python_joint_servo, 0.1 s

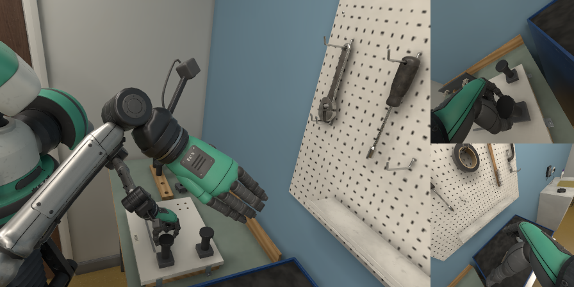R joints 94 46 -57 104 -114 85 -73, 535 -109 575, 34 66 -67, 82 -56 -13, 96, tips 15 -12 123, 21 106 124, 4 106 125, -13 107 122, -28 104 102. L joints 17 46 -50 127 5 -103 96, 361 203 108, 0 0 -100, -73 -68 1, 32, tips 15 -14 124, 15 -78 126, 7 -43 73, -10 -40 65, -21 -39 59. Torso joints 451. Base. Camera 510 -544 852, -3 90 -44, 99 8 11
right.servo_j([1.646, 0.799, -0.995, 1.819, -1.983, 1.488, -1.274])
right.gripper.move(0.096)
right.move_thumb(0.015, -0.012, 0.123)
right.move_index(0.021, 0.106, 0.124)
right.move_middle(0.004, 0.106, 0.125)
right.move_ring(-0.013, 0.107, 0.122)
right.move_little(-0.028, 0.104, 0.102)
left.servo_j([0.290, 0.806, -0.865, 2.216, 0.093, -1.800, 1.669])
left.gripper.move(0.032)
left.move_thumb(0.015, -0.014, 0.124)
left.move_index(0.015, -0.078, 0.126)
left.move_middle(0.007, -0.043, 0.073)
left.move_ring(-0.010, -0.040, 0.065)
left.move_little(-0.021, -0.039, 0.059)
torso.move(0.451)
base.move(0.000, 0.000, 0.000)

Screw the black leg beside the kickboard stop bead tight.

right.servo_j([1.647, 0.797, -0.996, 1.819, -1.984, 1.489, -1.273])
left.servo_j([0.269, 0.973, -0.869, 2.280, 0.164, -1.517, 1.462])
left.gripper.move(0.016)
left.move_thumb(0.016, -0.033, 0.121)
left.move_index(0.017, -0.060, 0.122)
left.move_middle(0.007, -0.043, 0.071)
left.move_ring(-0.010, -0.040, 0.063)
left.move_little(-0.020, -0.040, 0.056)
